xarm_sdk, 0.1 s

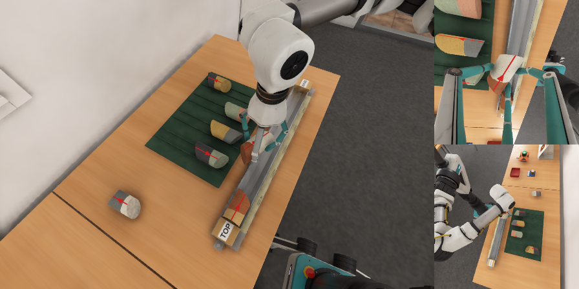R 451 -248 94, -5 2 -100, -87 48 5, 50, tips 0 -40 200, 19 18 199, -23 18 200. Base. Camera 445 49 584, 21 -46 -86, -92 -39 -1
arm.set_servo_cartesian([451.1, -247.7, 94.1, 177.0, -0.3, -118.9])
arm.set_gripper_position(245)
arm.move_thumb(0.0, -39.8, 199.9)
arm.move_index(18.9, 17.7, 199.4)
arm.move_middle(-23.0, 17.7, 200.0)
base.move(0.0, 0.0, 0.0)

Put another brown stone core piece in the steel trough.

arm.set_servo_cartesian([425.7, -187.7, 92.9, 179.2, 0.0, -102.4])
arm.set_gripper_position(171)
arm.move_thumb(0.0, -13.8, 195.4)
arm.move_index(15.7, -0.4, 196.1)
arm.move_middle(-24.2, 4.9, 198.7)
base.move(0.0, 0.1, 0.0)
